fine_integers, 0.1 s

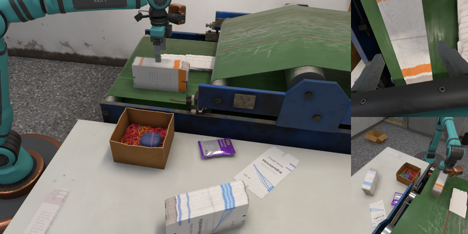R 690 353 158, 0 0 -100, -12 99 0, 85. Camera 1045 -628 732, -22 72 -66, 96 28 -1
68965,35339,15789,-1923,31349,-39,8511

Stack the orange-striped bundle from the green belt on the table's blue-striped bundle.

68959,35389,11341,-1919,31307,78,8233
